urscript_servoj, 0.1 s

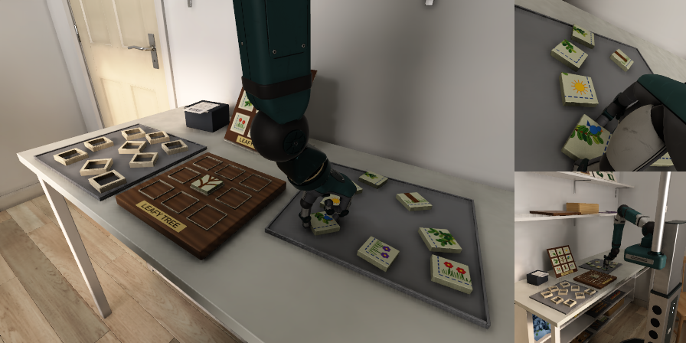R joints 23 66 106 -30 13, 558 -189 21, 8 11 -99, 84 -55 1, 30, tips 15 14 124, 15 75 125, 6 43 68. Torso joints 782. Camera 172 -353 351, 66 57 -50, 66 -75 2
servoj([0.4038, 1.1480, 1.8547, -0.5302, 0.2199])
rq_move(174)
set_thumb([0.015, 0.014, 0.124])
set_index([0.015, 0.075, 0.125])
set_middle([0.006, 0.043, 0.068])
set_torso([0.782])

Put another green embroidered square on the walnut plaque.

servoj([0.3747, 1.1400, 1.8385, -0.4977, -0.1975])
rq_move(214)
set_thumb([0.015, 0.019, 0.124])
set_index([0.015, 0.070, 0.124])
